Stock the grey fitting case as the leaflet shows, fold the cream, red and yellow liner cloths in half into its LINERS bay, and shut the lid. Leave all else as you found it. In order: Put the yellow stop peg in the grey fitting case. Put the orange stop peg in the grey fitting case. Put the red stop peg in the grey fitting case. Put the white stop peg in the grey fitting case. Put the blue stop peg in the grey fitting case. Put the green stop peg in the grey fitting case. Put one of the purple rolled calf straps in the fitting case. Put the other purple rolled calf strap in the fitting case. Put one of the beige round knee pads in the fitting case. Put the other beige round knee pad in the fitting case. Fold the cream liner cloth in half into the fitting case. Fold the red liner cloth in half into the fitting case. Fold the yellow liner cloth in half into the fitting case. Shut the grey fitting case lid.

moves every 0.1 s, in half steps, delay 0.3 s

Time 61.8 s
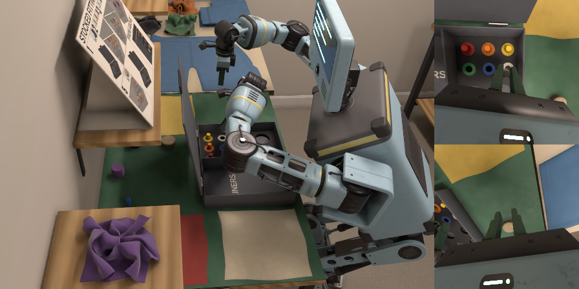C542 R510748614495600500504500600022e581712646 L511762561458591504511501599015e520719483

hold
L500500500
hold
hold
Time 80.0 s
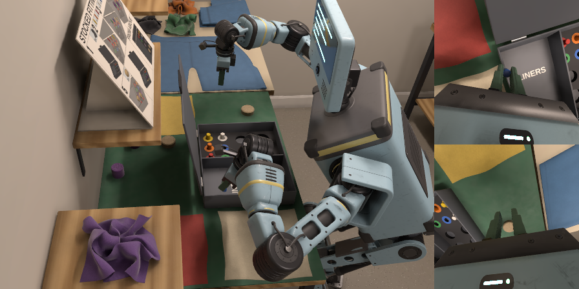C542 R510748613495600500504500600022e581712646 L510756483462591517541500591015e540725399

L509502586501488502500
L508502584500488500500
L507502583502488499500
L507502577502490499500
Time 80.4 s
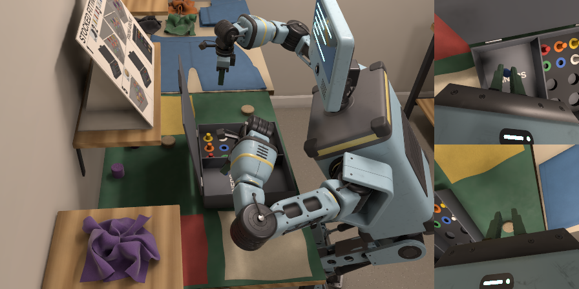C542 R510748614495600500504500600022e581712646 L512756502460591513530500595015e525721420

L506504573500490500500
L504504570501490502500e490488576
L500504565501492502500
L499506561500492500500
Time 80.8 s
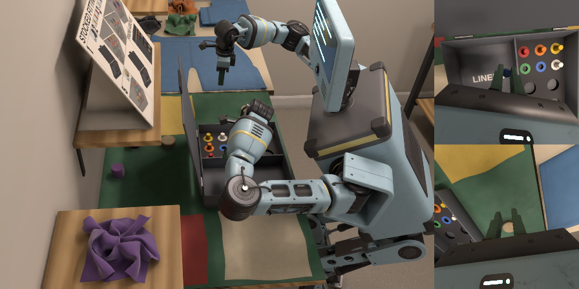C542 R510748614495600500504500600022e581712646 L513756520459591509521500598015e518719442

L499506555500492500500
L500508552500494500500
L497516552
L494524549
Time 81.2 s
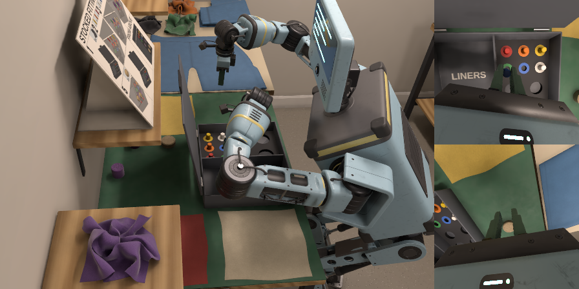C542 R510748614495600500504500600022e581712646 L513757535458591506514500599015e517717458

L494530536503500500500
L496534524
L497542513e499518508
L498544504e499516506
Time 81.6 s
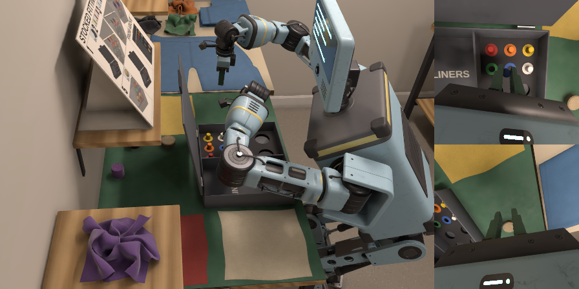C542 R510748614495600500504500600022e581712646 L512761546458591504511501599015e517719470

L500528500
L500510500500500500500
hold
hold
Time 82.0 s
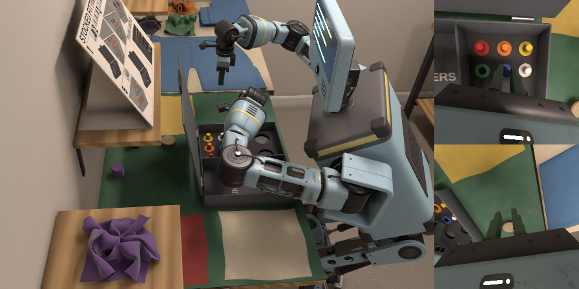C542 R510748614495600500504500600022e581712646 L512769550458591505511500599015e517723472

hold
L499500498
L499504498
L499506498
L500508500
L500508500
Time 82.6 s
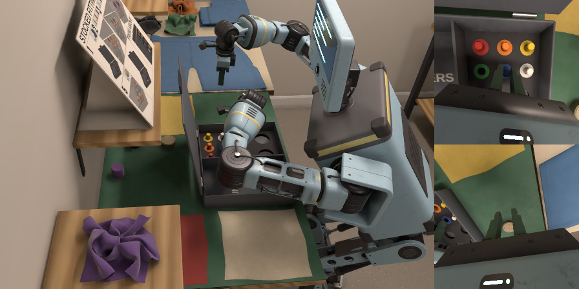C542 R510748614495600500504500600022e581712646 L511771550458591505511500599015e517724472

L500508500
L500506500
L500506500
hold
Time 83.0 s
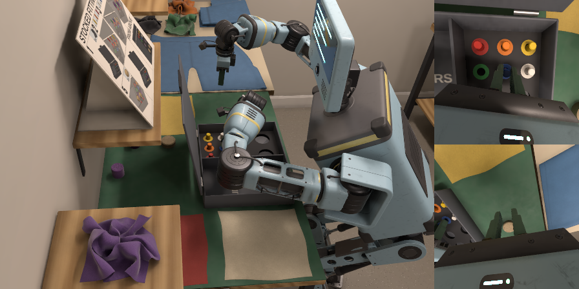C542 R510748614495600500504500600022e581712646 L511772550458591505511500599015e517725472

hold
hold
L500504500
L500506500
L500508500
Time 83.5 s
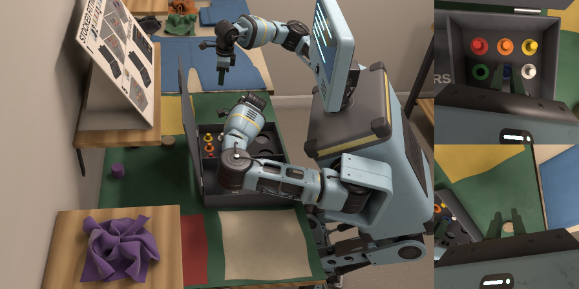C542 R510748614495600500504500600022e581712646 L511773550458591505511500599015e517726472

L500506500
L500504500
hold
hold
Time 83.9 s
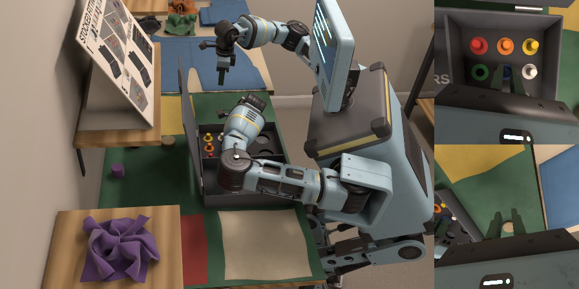C542 R510748614495600500504500600022e581712646 L511775549458591505511500599015e517726472

hold
L500500500500500500510
L500500500500500500509
hold
hold
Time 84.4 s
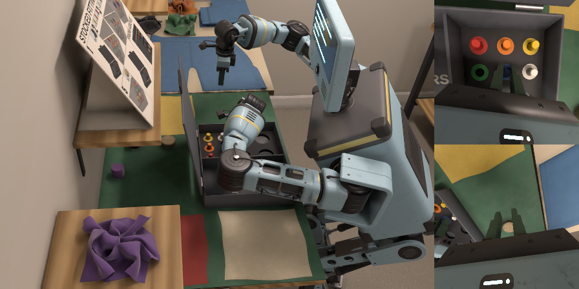C542 R510748614495600500504500600022e581712646 L511775549458591505511500599015e517727472

hold
hold
L500478500
L500458500
L501454494
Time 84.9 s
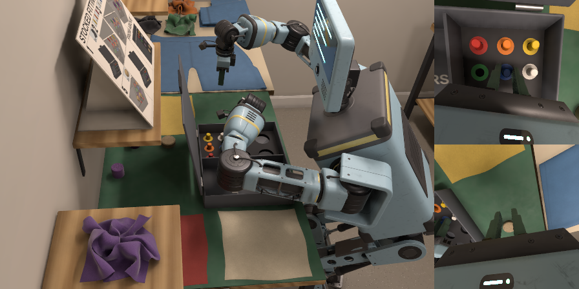C542 R510748614495600500504500600022e581712646 L511775549458591505511500599024e517727472

L501456489
L501458473e500472479
L504464461e499474464
L503474453
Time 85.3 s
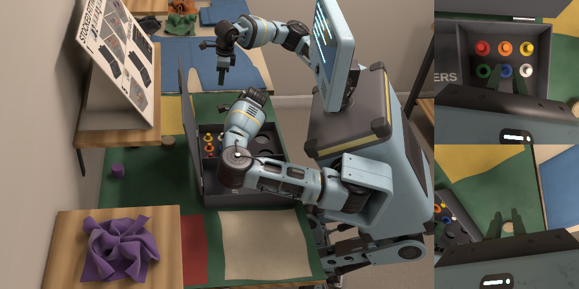C542 R510748614495600500504500600022e581712646 L512767549458591505511500599024e517723472

L503486451
L502494449
L501496445
L500498438499502498500
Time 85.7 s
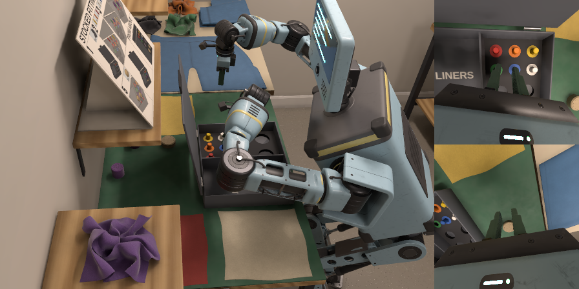C542 R510748614494600500504500600022e581712646 L512760540458591505511500599024e517719465

L498498432
L495498426500502500500e511496423
L496498423e515500415
L496498417498502501500e519508411
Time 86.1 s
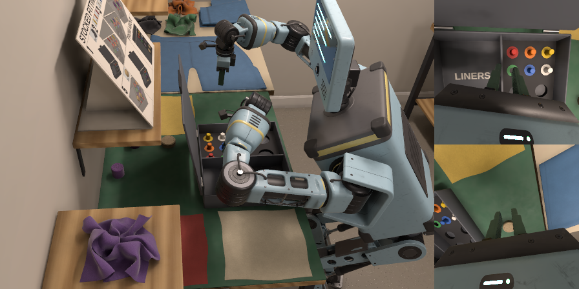C542 R510748614495600500504500600022e581712646 L513759527458591505512500599024e516719452

L494498411e527510407
L491498411e534510404
L491498411e541512403
L491500406e553512401
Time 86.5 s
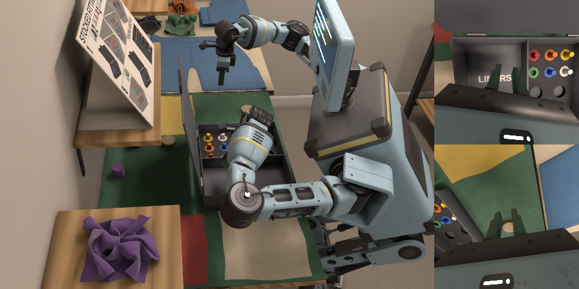C542 R510748614495600500504500600022e581712646 L512759510458590506514500599024e520720434

L491502398e566510401
L490500394499498498500
L487500394
L482500400500496500500
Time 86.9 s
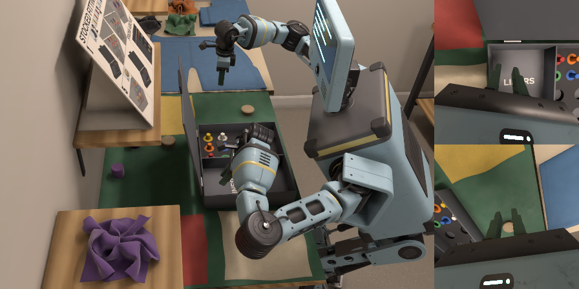C542 R510748614495600500504500600022e581712646 L510759489458590506514500599024e529723413

L477500413
L468500430498496501500
L458502447497494500500
L438506458499492498500
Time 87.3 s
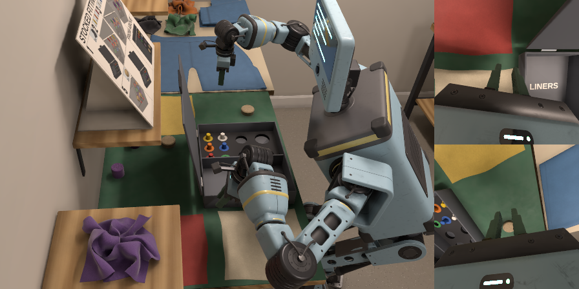C542 R510748614495600500504500600022e581712646 L507759467458591506512499599024e547726393

L421510462500492500500
L411514465498492501500
L413512471498492501500e477498514
L445508484
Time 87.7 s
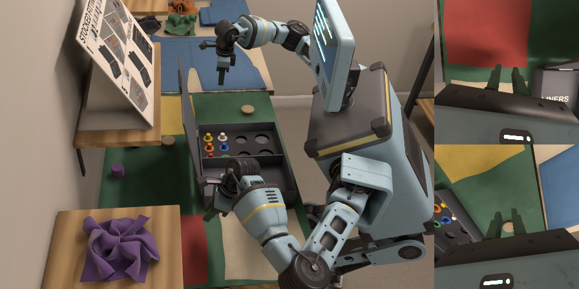C542 R510748614495600500504500600022e581712646 L495759455458591503507500600024e554728388

L481500495
hold
hold
hold
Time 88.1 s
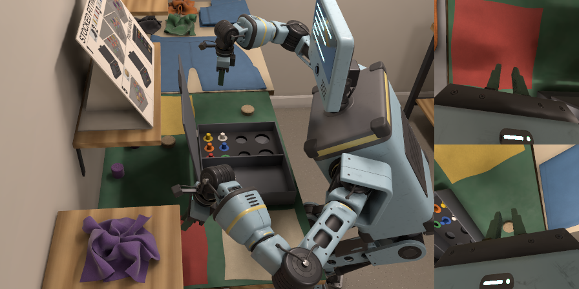C542 R509748614495600500504500600022e581712646 L481762450458591501503500600024e551728390

hold
L464504494500496500516
L427508488500494500500
L416512490500496500500
L421508493500496500500
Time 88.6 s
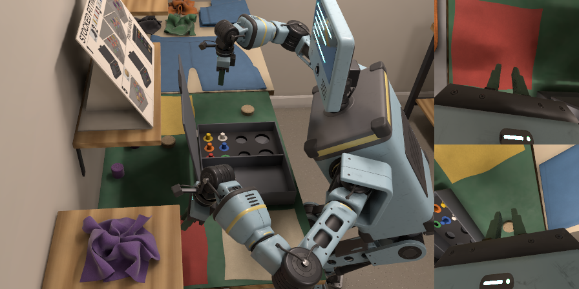C542 R510748614495600500504500600022e581712646 L481761450458591501503500600024e551728390

L429506496
L432506500
L434506503501498502500
L437504506e467494538
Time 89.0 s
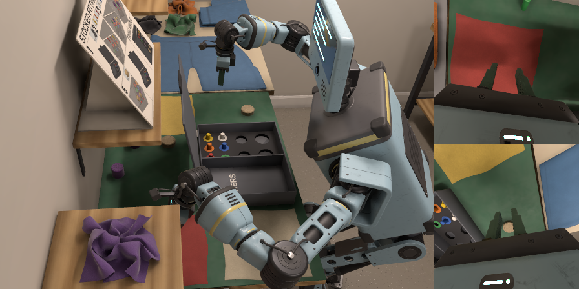C542 R510748614495600500504500600022e581712646 L465763447458591500499500600040e543729396

L441504507498498501500
L442502509498498501500
L445506509
L446504511500498500500
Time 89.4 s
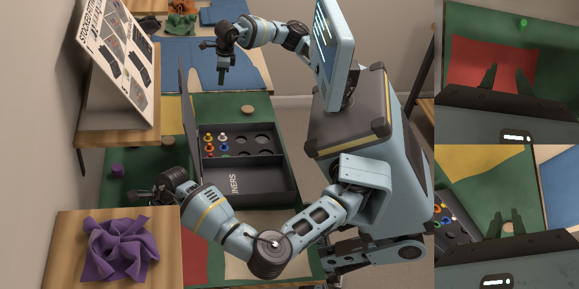C542 R510748614495600500504500600022e581712646 L450765448458591500498499600040e535729405

L451502513
L452502514498498501500
L452502514500498503500
L456502516501498502500
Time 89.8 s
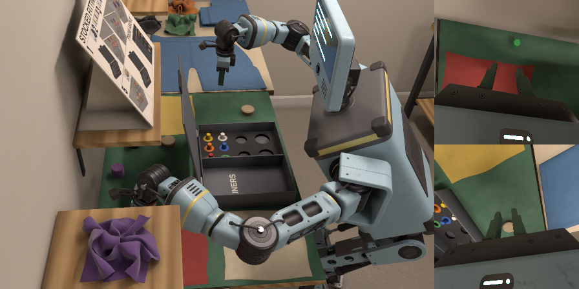C542 R510748614495600500504500600022e581712646 L438766450458591499497500600040e528729415

L474502509
hold
hold
hold
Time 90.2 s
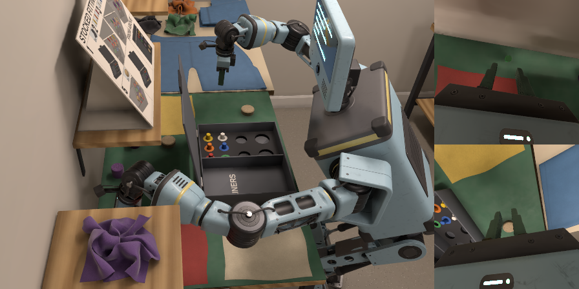C542 R510748614495600500504500600022e581712646 L428766453458591499495500600040e522729427

hold
L494512499
L487524497
L483534498
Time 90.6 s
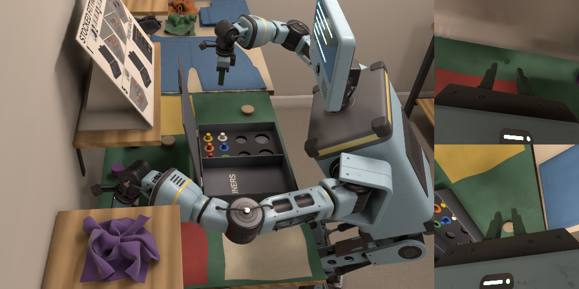C542 R510748614495600500504500600022e581712646 L427766453458591498495500600040e521728428

L483536498
L485532497
L487526497
L493516498
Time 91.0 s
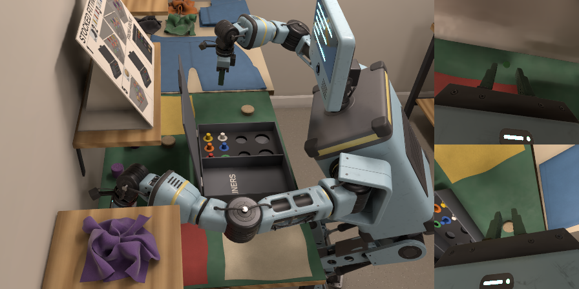C542 R510748614495600500504500600022e581712646 L424771453458591498495500600040e520730431

hold
hold
hold
hold
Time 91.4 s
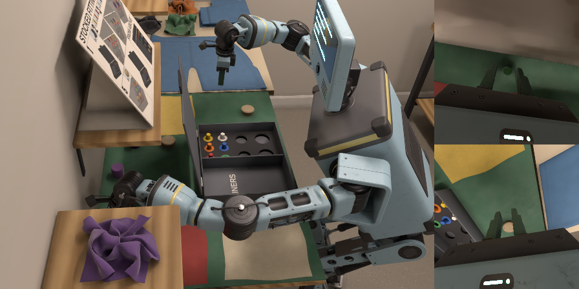C542 R510748614495600500504500600022e581712646 L422776452458591498495500600040e519733434

L500500500500500500495
hold
L500500500500500500495
hold
L500500500500500500495
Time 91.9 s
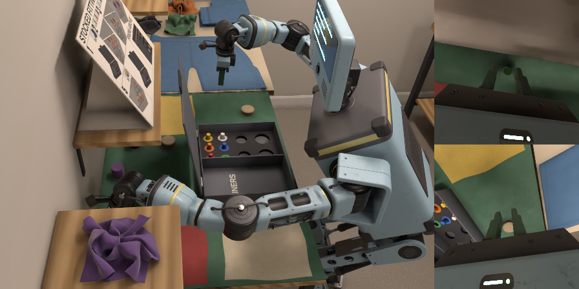C542 R510748614495600500504500600022e581712646 L422776452458591498495500600035e519733434

hold
L500500500500500500495
hold
L500500500500500500495
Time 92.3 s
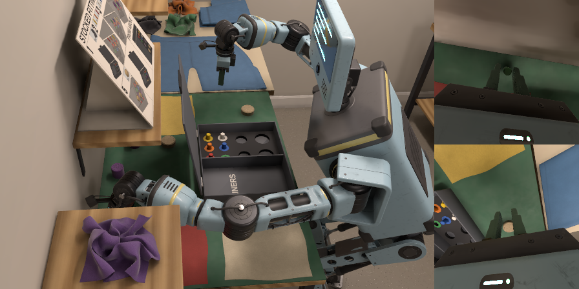C542 R510748614495600500504500600022e581712646 L422776452458591498495500600026e519733434

hold
L500500500500500500495
hold
L498500501500500500495
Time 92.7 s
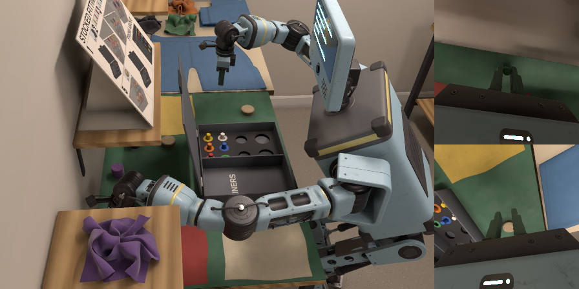C542 R510748614495600500504500600022e581712646 L422776452458591498495500600016e519733434

hold
L500500500500500500504
hold
hold
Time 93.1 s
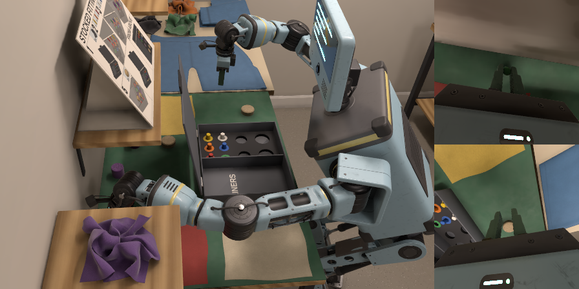C542 R510748614495600500504500600022e581712646 L421776453458591498495500600015e519733434

hold
L510480499e504486483
L521464500e508480470
L528466500e515486462
L533478502e518494459
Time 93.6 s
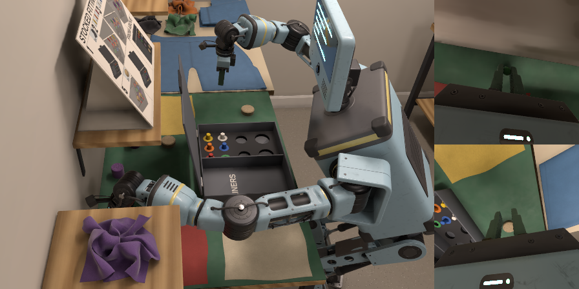C542 R510748614495600500504500600022e581712646 L421776452458591498495500600015e519733434

L538486499500502500500e517496455
L541488497
L547490494
L555488494500502500500
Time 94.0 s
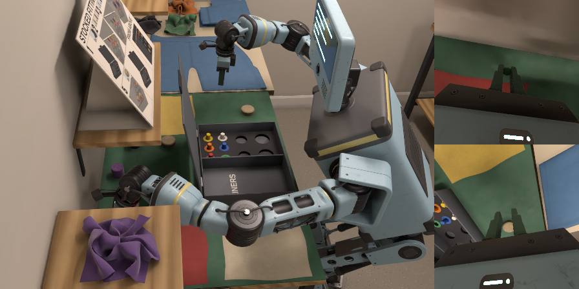C542 R510748614495600500504500600022e581712646 L427770453458591498495500600015e522730426

L560490491
L566492492500502497500
L572492492500502497500
L576494491500504500500e545494444
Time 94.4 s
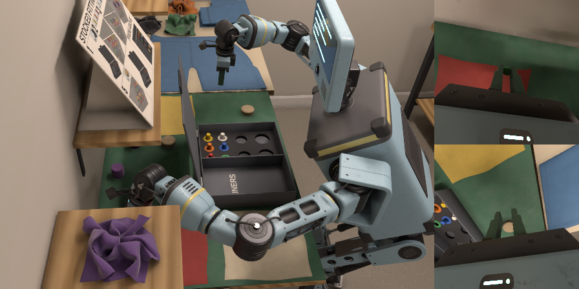C542 R510748614495600500504500600022e581712646 L438767452457590498497500600015e527730415

L580492490
L583490493502502499500
L585488499500502497500
L586488503500504497500
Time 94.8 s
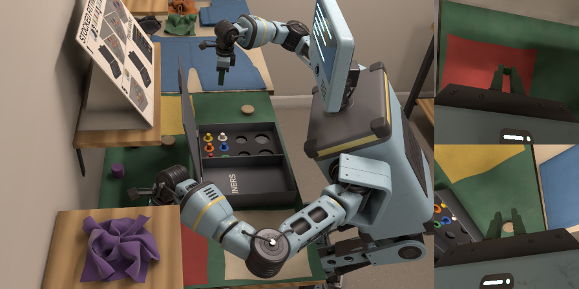C542 R510748614495600500504500600022e581712646 L453766450457590499499500600015e536729403

L591482512502504499500
L595478520500504500500
L596476527500506500500e527486483
L595476535500506497500
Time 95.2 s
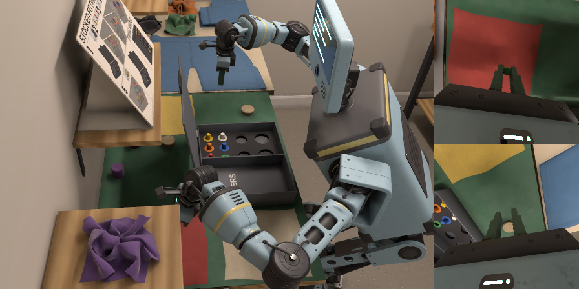C542 R510748614495600500504500600022e581712646 L472763450457591500501500600015e546729394

L585478539500506497500
L570484543502506499500
L551490554
L534496566
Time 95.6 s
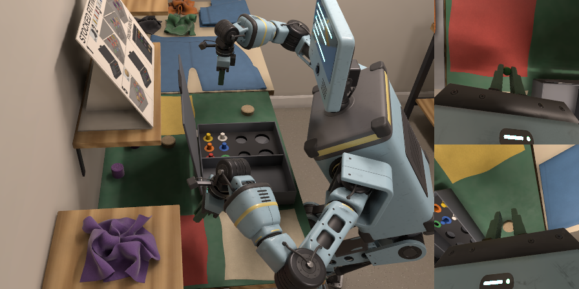C542 R510748614494600500504500600022e581712646 L493758455457590502504500600015e553727389

L520498583e432482556
L513498596e424478571
L511498603
L511500603
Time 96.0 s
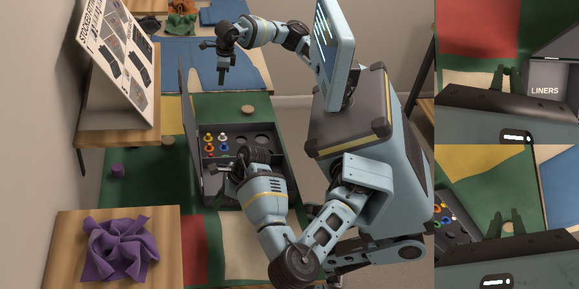C542 R510748614495600500504500600022e581712646 L505756467458591503507500600015e547726393

L510500599
L510500590e452482592
L512500586502496499500e461480590
L512502583503494500500e471474587
